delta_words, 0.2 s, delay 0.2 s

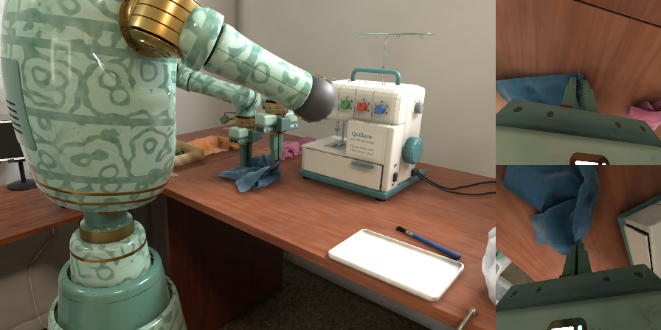R 81 323 1092, 2 100 0, 86 -2 51, 2. L -6 401 1274, -1 100 0, 70 1 72, 10. Base. Camera 416, 0 31 95, 100 0 0

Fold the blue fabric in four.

R right 0 open 2 L left 3 near 3 tipaway 0 close 9
